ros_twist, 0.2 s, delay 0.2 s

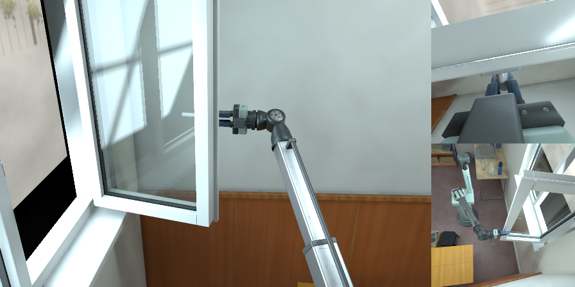R 964 533 1618, 3 100 1, 0 -1 100, 20. Camera -317 407 2099, 91 8 -41, 9 -100 0

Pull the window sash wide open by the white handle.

twist: {linear: {x: -0.003, y: -0.012, z: 0.004}, angular: {x: 0.04, y: 0.01, z: 0.05}}
gripper: {position: 0.035}
